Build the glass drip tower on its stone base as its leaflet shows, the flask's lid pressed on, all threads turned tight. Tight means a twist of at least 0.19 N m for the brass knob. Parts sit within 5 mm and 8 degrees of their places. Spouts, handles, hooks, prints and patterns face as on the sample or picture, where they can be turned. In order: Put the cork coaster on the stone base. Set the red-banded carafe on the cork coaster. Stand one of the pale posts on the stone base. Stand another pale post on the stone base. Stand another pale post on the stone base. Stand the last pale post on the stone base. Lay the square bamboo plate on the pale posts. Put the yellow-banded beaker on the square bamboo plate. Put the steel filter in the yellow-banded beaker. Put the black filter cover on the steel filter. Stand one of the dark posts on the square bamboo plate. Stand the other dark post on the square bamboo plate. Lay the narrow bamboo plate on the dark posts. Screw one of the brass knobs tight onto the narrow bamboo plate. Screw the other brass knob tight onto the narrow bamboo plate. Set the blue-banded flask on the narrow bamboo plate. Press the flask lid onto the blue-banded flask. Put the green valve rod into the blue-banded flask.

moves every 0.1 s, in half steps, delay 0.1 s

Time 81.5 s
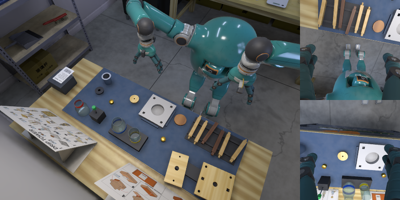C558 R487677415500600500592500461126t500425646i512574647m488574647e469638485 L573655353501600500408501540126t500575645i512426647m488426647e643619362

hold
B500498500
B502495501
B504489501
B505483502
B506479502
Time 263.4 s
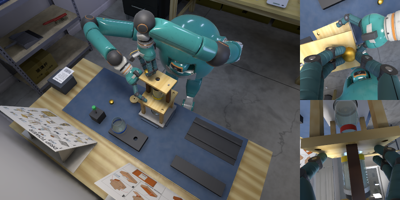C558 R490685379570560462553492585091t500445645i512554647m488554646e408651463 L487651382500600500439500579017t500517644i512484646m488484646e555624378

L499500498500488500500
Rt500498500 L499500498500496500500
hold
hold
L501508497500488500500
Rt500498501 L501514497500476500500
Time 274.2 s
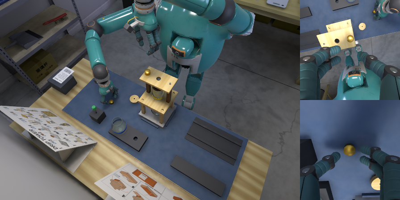C558 R431722390500600500552500585038t500472645i512527647m488527647e413660462 L488617380500600500432500573036t500527645i512474647m488475646e552592397

R497524499t500504500i500496500m500496500
R500514500i500495500m500495500
Rt500504500
Rt500504500i500495500m500495500
Rt500504500i500495500m500495500
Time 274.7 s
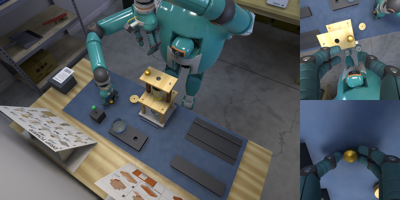C558 R431725390500600500552500585028t500477645i512522647m488522647e414661462 L488617380500600500432500573036t500527645i512474647m488475646e552592397

Rt500504500i500495500m500495500
Rt500504500i500495500m500495500
Rt500504500i500495500m500495500
Rt500501500i500499500m500499500
Rt500506498i500496498m500496498
Rt500512495i500492496m500492496
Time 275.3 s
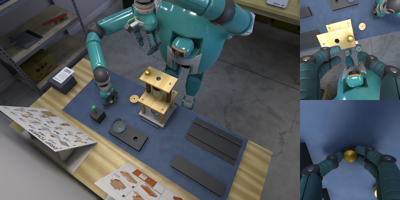C558 R431725390500600500552500585021t500480646i512518647m488518647e414661462 L488617380500600500432500573036t500527645i512474647m488475646e552592397

Rt500515494i500489496m500489496
R500498500 L505500496502498499500t500504500i500496500m500495500
R503484497i500489497m500489497 L527504481506482506500t500513500i500487500m500487500e548490465
R510466492t500514495e499480490 L554512466511464513500t500520500i500479500m500479500e598488432
R520442485i500489496 L572526456516454516500t500524500i500475500m500476500e617502420
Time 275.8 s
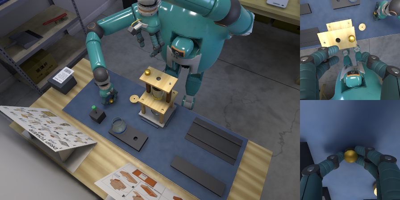C558 R431722389500600500552500585018t500481645i512517646m488516646e413659462 L493618377495600504423494563057t500538646i512464647m488464647e563591390

R525420479 L572536456520450515500m500482500e617518428
R530408477 L564544458523450513500
R535406478 L560550459523452513500
R538402475 L558548460523452512500
R541404476 L558550460527452510500
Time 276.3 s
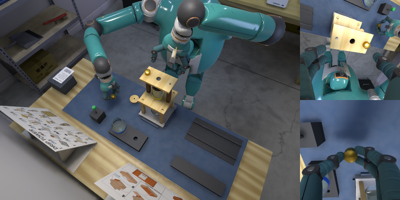C558 R440697383500600500552500585018t500482645i512516646m488516646e415650453 L511630365477596517405474518091t500555646i512446647m488447647e593599374

R541406476e518450458 L557556460528454508500
R541406476e520434460 L553560464530454507500
R541404476e524422463 L549564469532454507500
R543406476e529418465 L544570473533456504500
R545408477e534420468 L534576481533458504500
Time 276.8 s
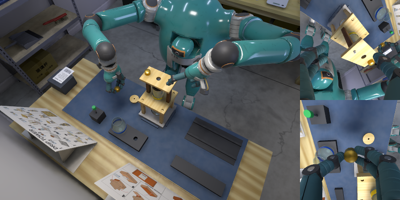C558 R452671377500600500552500585018t500482645i512516646m488516646e422632442 L525647357461587529410471468092t500555646i512446647m488447647e615611369

R547408476e538424469 L522582491535458503500
R551412477e544424469 L505584503536460501500
R556416478e551422471 L489582512538462500500
R565420479e556432471 L475574521538462500500
R576432481e560440470 L463570527539464498500
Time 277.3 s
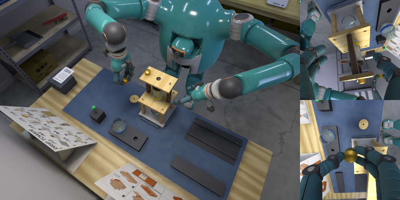C558 R467647371500600500552500585018t500482645i512516646m488516646e435612434 L525669359446574540431488429092t500555646i512446647m488447647e623623367

R589456483e559456468 L452562533541466497500
R599480487e558474464 L446556534537470498500
R603494487e557486462 L444546533521482499500
R604502489e559492462 L451536531
R604510491e560498464 L471520520
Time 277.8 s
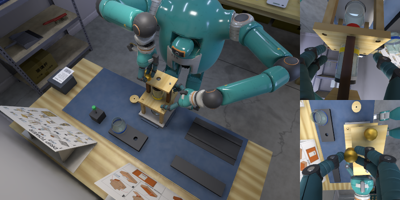C558 R494642367500600500552500585018t500482645i512516646m488516646e451604424 L510683368439564546448510415092t500555646i512446647m488447647e616632363

R602510490e563498467 L491504505
R592512491e558500473 L500500500500500500500
R573512493e549502478
R541508495e528500489
hold
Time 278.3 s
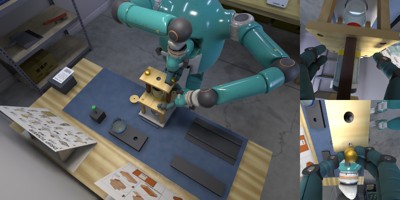C558 R516645365500600500552500585018t500482645i512516646m488516646e466604417 L509684369439564546448510415092t500555646i512446647m488447647e615632363

hold
L500498500
hold
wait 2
L502500499
hold
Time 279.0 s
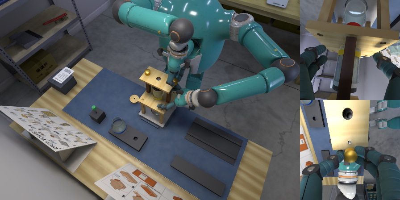C558 R515645365500600500552500585018t500482645i512516646m488516646e465604417 L509684369439565545448510415092t500555646i512446647m488447647e615632363

hold
hold
R493502504501500502500 L497510505
R486504509503500503500 L496520506
R482506510504500505500 L497526503
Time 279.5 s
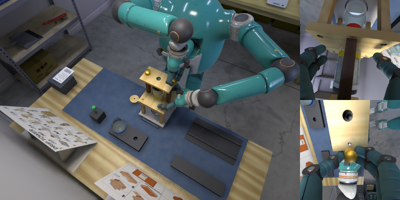C558 R514645366499600501552500585018t500482645i512516646m488516646e464604417 L509686369439564546448510415092t500555646i512446647m488447647e615633363

R484504509502500506500 L498524501
R491504505 L503518501
R496506501 L503518501
hold
Lt500502500
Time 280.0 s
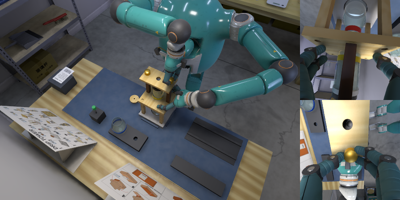C558 R512647368496600502552500585018t500482645i512516646m488516646e463605418 L509687369437564545448508415091t500554645i512445646m488447647e615634363

hold
Li500501500
Lt500503500
R499496496
R498496494498500501500 Li500501501
hold
R499500498
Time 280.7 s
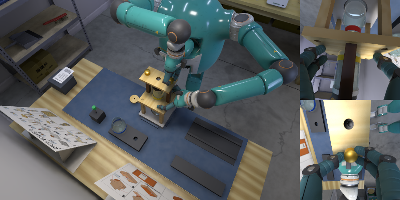C558 R512646367496600501552501585018t500482645i512516646m488516646e463604418 L509687369437564545448508415091t500555645i512446646m488447647e615634363

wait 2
Lt500503501
hold
R497500499
R497502499
R497506499 Lt500504500
R498508501
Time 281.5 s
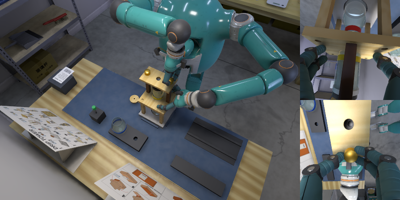C558 R512647367496600501552501585018t500482645i512516646m488516646e463605418 L509687369437564545448508415091t500555646i512446647m488447647e615634363

R498510501
R499512498 Lt500504499
R499512498
R499510498
R499500498 L499500498500500500500
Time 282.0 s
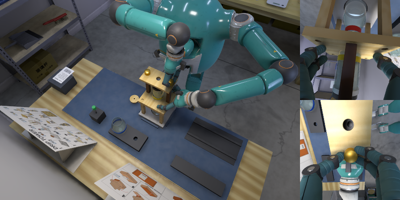C558 R511649367496600501552501585018t500482645i512516646m488516646e462606418 L509687369437564545448508415092t500555645i512446647m488447647e615634363

hold
hold
Lt500498500
hold
L500502500
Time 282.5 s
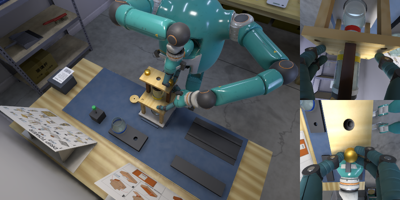C558 R511649367496600501552501585018t500481645i512516646m488516646e462606418 L509687369437564545448508415094t500557645i512446647m488447647e615634363

R499502498500502500500t500515494m500489496
R499502498500536500500t500518492i500488495m500486494 L500508500
R498502501500584500500i500487495 L500516500t500499500i500500499
R498502501500610500500e504484507 L500518500
R497502499500616500500
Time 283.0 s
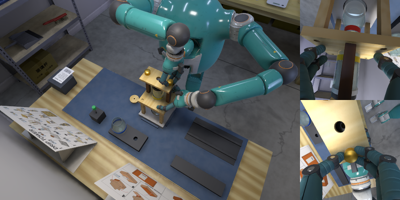C558 R511649367496600503588502548017t500482645i512516646m488516646e462604418 L508687369437563545448508415093t500556645i512445646m488447647e615634363

R497502499499618498500e501482508 L503518501
R497502499499618498500
R497500499500618500500e500480513 Lt500499501i500502501
R497500499500618500500
R499502498500618500500e501478515
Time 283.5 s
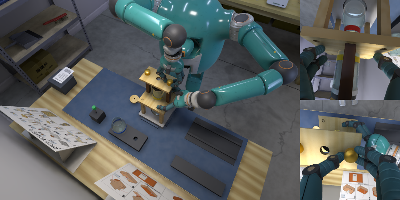C558 R511649368501600504581502442017t500482645i512516646m488516646e462599421 L508687369437563545448508415093t500555645i512445646m488447647e615634363

R500502500499616498500
R500500500500618500500e502474518 Li500503502
R497500499500618500500
R499502498500618500500e511468520
R500500500500616500500 Li500503501
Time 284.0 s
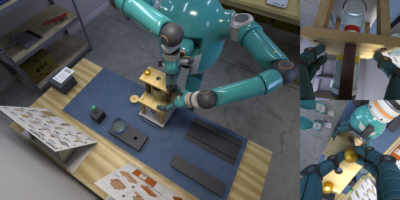C558 R511649368504600501483502401017t500482645i512516646m488516646e464592426 L508687369437563545448508415093t500555646i512445647m488447647e615634363

R500500500500618500500
R499500498500618500500e517468520
R499500498498618501500 Li500504501
R499500498498618501500e530468520
R499500498500618500500 Lt500499500
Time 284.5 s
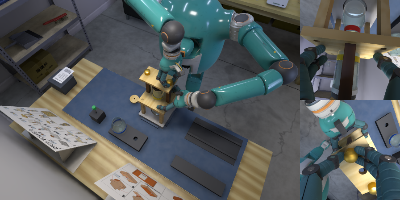C558 R512650368503600496404501472017t500482645i512516646m488516646e469584431 L508687369437563545448508415093t500555646i512445647m488447647e615634363

R499500498500616500500e539472517
R499500498500616500500
R497500499500616500500e545476515
R497500499498592501500e530486507 Li500504500
R499500498498556501500 Li500505500
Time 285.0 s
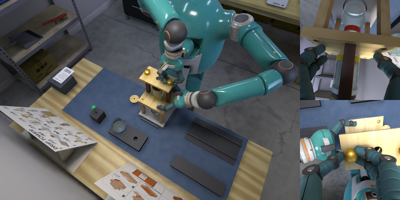C558 R512649367498600496427501568017t500482645i512516646m488516646e479577435 L508687369437563545448508415093t500556646i512445647m488447647e615634363

R499502498500526500500e497504497
Lt500498500
hold
R497500499
Rt500516493i500489496m500488495 Li500505501
Rt500507497i500495498m500494498
Rt500499500i500501500m500501500
Rt500498500i500502500m500502500 Li500506501
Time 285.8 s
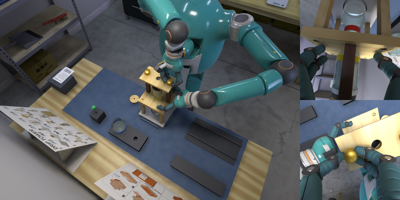C558 R512649367498600496435501576021t500480645i512518646m488517646e479578434 L508687369437563545448508415093t500556645i512445646m488447647e615634363

Rt500498500i500503500m500503500
Rt500497500i500504500m500504500
Rt500493500i500508500m500508500 Lt500497501
Rt500493500 Li500506502
Rt500496500
hold
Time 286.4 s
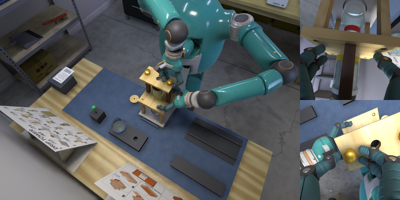C558 R512649367498600496435501576036t500472645i512526646m488525646e479578434 L508687369437563545448508415093t500555646i512445647m488447647e615634363

Li500507501
R501500497502468499500e473516490
R501496497504422499500
R499496498504396499500 Lt500497500
R500498500502390499500
R500500500503390501500e474524485
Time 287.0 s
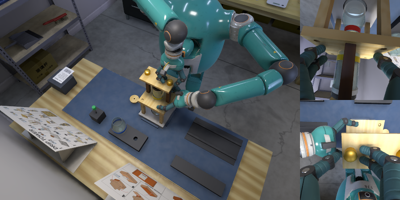C558 R512649367500600497404501526037t500472645i512526646m488526646e470584430 L508687369437563545448508415093t500555646i512445647m488447647e615634363

R500500500504392501500 Li500507501
R500502500504392501500e484524484
R497504499503390501500
R499500498501390502500 Li500508501
R498498501501390502500e487518492
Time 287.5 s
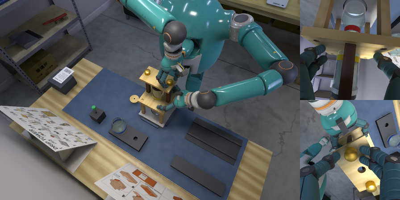C558 R512649368500600500429500430037t500472645i512526646m488526646e465591426 L508687369437563545448508415093t500555645i512445647m488447647e615635363

R498502501500390500500
R497502499500390500500
R497504497502390499500e489524487
R499502498502390499500
R499502498500390500500e493516492 Lt500496501
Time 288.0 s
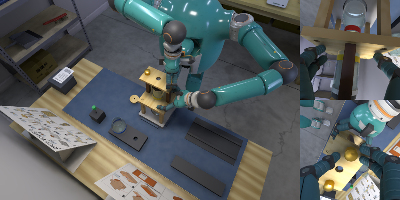C558 R511649368500600500525500403037t500472645i512526646m488526646e461597423 L508687369437563545448508415093t500556645i512446647m488447647e615634363

R497502497500390500500
R497500497500390500500e496514493 Li500508500
R499500496500390500500 Lt500496500
R501500497500390500500
R499504496500390500500e496520489
